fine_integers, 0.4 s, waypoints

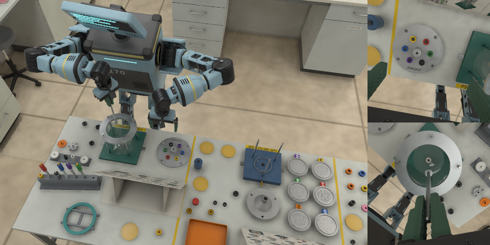R 351 9 393, 0 1 -100, 87 -50 0, 7. L 388 279 316, 0 0 -100, 0 -100 0, 110. Base. Camera 1214 542 1539, -58 -11 -81, -20 98 0
35057,919,39261,-27170,-15669,-41,726,38762,27873,31578,31372,41,46,11000,0,0,0

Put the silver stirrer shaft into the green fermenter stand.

34941,978,31864,-27137,-15640,29,0,38843,27845,31549,31377,40,36,11000,6,1,-1
